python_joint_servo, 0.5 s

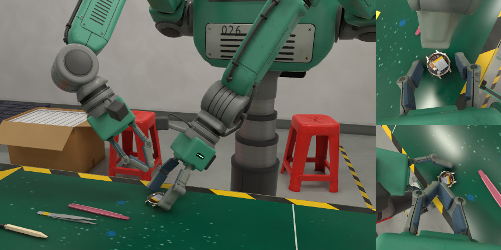R joints 121 -11 -4 82 54 -59 110, 556 -111 80, -14 55 -82, 59 -62 -52, 0. L joints 115 -16 29 92 16 15 138, 548 -89 17, 45 -46 -77, -71 -71 0, 59. Torso joints 242. Camera 1062 176 347, -88 -35 -31, -37 93 0
right.servo_j([2.110, -0.189, -0.071, 1.429, 0.939, -1.021, 1.922])
right.gripper.move(0.000)
left.servo_j([2.005, -0.281, 0.507, 1.602, 0.275, 0.255, 2.413])
left.gripper.move(0.059)
torso.move(0.242)

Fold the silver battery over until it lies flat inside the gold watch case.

right.servo_j([2.138, -0.181, -0.079, 1.436, 0.927, -1.045, 1.929])
left.servo_j([2.074, -0.254, 0.527, 1.675, 0.288, 0.258, 2.410])
left.gripper.move(0.058)
